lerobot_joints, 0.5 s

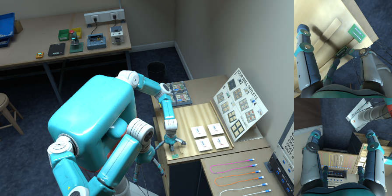R joints 96 53 -49 103 113 -115 -11, 382 -172 1314, 0 0 -100, 0 100 0, 126, tips 0 -73 123, 72 0 123, 0 72 123, -72 0 123. L joints 18 44 -46 119 -137 95 5, 304 245 854, 0 0 -100, 61 -79 0, 27, tips 0 20 122, 91 0 112, 0 -20 122, -92 0 112. Torso joints 568. Base. Camera 682 -598 2170, -38 62 -69, 88 47 -7
{"right_j1.pos": 96.0, "right_j2.pos": 52.9, "right_j3.pos": -49.2, "right_j4.pos": 103.0, "right_j5.pos": 112.9, "right_j6.pos": -114.5, "right_j7.pos": -11.4, "right_grip.pos": 100, "right_thumb_x.pos": 0.0, "right_thumb_y.pos": -72.6, "right_thumb_z.pos": 123.2, "right_index_x.pos": 72.4, "right_index_y.pos": 0.0, "right_index_z.pos": 123.3, "right_middle_x.pos": 0.0, "right_middle_y.pos": 72.4, "right_middle_z.pos": 123.3, "right_ring_x.pos": -72.4, "right_ring_y.pos": 0.0, "right_ring_z.pos": 123.3, "left_j1.pos": 17.5, "left_j2.pos": 44.0, "left_j3.pos": -45.8, "left_j4.pos": 119.2, "left_j5.pos": -137.3, "left_j6.pos": 94.8, "left_j7.pos": 5.1, "left_grip.pos": 21, "left_thumb_x.pos": 0.0, "left_thumb_y.pos": 20.3, "left_thumb_z.pos": 122.2, "left_index_x.pos": 91.4, "left_index_y.pos": 0.0, "left_index_z.pos": 112.5, "left_middle_x.pos": 0.0, "left_middle_y.pos": -20.0, "left_middle_z.pos": 122.3, "left_ring_x.pos": -91.8, "left_ring_y.pos": 0.0, "left_ring_z.pos": 112.1, "t1.pos": 567.5, "forward.pos": 0.0, "left.pos": 0.0, "turn_left.pos": 0.0}

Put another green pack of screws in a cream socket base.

{"right_j1.pos": 96.0, "right_j2.pos": 52.9, "right_j3.pos": -49.2, "right_j4.pos": 103.0, "right_j5.pos": 112.9, "right_j6.pos": -114.5, "right_j7.pos": -11.4, "right_grip.pos": 100, "right_thumb_x.pos": 0.0, "right_thumb_y.pos": -72.5, "right_thumb_z.pos": 123.2, "right_index_x.pos": 72.3, "right_index_y.pos": 0.0, "right_index_z.pos": 123.3, "right_middle_x.pos": 0.0, "right_middle_y.pos": 72.3, "right_middle_z.pos": 123.3, "right_ring_x.pos": -72.3, "right_ring_y.pos": 0.0, "right_ring_z.pos": 123.3, "left_j1.pos": 18.4, "left_j2.pos": 45.0, "left_j3.pos": -44.5, "left_j4.pos": 121.3, "left_j5.pos": -135.3, "left_j6.pos": 96.8, "left_j7.pos": 5.9, "left_grip.pos": 10, "left_thumb_x.pos": 0.0, "left_thumb_y.pos": 11.2, "left_thumb_z.pos": 118.3, "left_index_x.pos": 83.2, "left_index_y.pos": 0.0, "left_index_z.pos": 118.8, "left_middle_x.pos": 0.0, "left_middle_y.pos": -5.9, "left_middle_z.pos": 116.4, "left_ring_x.pos": -82.4, "left_ring_y.pos": 0.0, "left_ring_z.pos": 118.6, "t1.pos": 567.5, "forward.pos": 0.0, "left.pos": 0.1, "turn_left.pos": 0.0}
